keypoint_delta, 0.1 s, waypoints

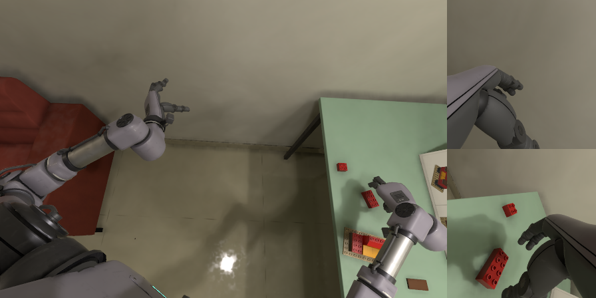R 568 761 112, 40 91 11, -26 0 97, 74, tips 15 2 124, 25 91 126, 5 91 125, -11 40 66, -27 38 59. L -163 585 419, 51 56 66, 65 25 -72, 96, tips 15 12 123, 26 -106 124, 5 -106 125, -16 -106 122, -40 -102 103. Base. Camera 832, 0 93 36, 100 0 0

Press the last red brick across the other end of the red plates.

R500529497500501495498501504t500499500i500500500m500500500r500500500l500500500 L500500500t500500500i500500500m500500500l500500500 B500500500
